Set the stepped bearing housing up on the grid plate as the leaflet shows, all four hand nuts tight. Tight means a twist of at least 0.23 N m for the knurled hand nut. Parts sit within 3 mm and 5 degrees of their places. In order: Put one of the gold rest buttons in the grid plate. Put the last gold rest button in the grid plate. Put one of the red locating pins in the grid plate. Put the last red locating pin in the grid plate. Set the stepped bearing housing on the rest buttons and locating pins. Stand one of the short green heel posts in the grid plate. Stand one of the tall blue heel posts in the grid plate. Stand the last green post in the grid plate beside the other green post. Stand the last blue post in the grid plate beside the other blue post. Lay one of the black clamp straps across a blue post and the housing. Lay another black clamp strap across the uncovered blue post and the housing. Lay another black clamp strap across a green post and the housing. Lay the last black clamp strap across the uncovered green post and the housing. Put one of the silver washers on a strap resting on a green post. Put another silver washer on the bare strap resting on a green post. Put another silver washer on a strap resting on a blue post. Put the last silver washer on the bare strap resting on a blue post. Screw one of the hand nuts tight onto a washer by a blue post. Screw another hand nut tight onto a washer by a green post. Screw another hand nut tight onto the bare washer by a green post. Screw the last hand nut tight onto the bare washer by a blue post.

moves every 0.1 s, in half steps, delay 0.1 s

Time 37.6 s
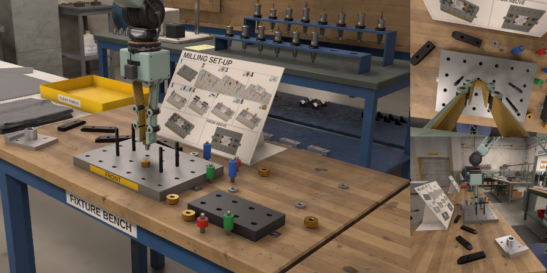C518 R460620623500600499574499433022e407455556

hold
hold
hold
hold
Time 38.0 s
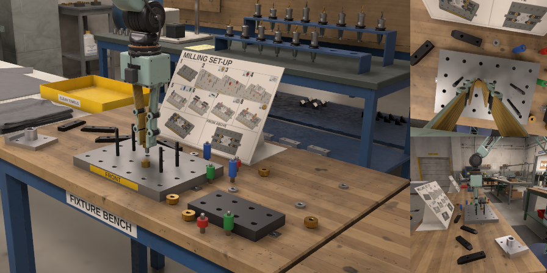C518 R460622623500600500574500433022e407455556

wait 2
R501506502
R501514502
R501522502
R500526500
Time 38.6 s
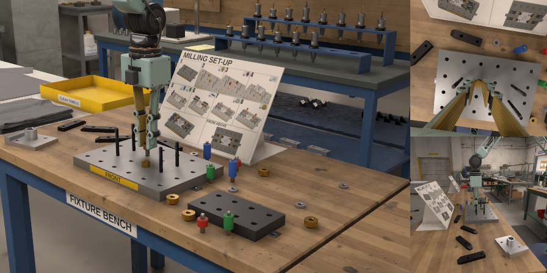C518 R460624623500600500574500433022e408456557

R500526500
R500522500
R500510500
hold
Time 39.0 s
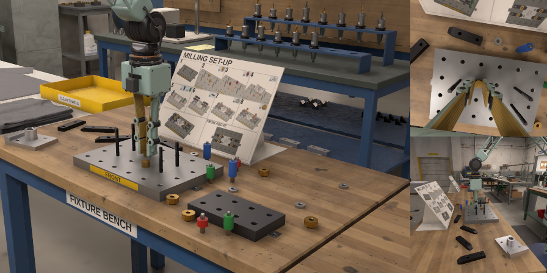C518 R460629623500600500574500433022e409459559

hold
R500502500500500500512
hold
hold
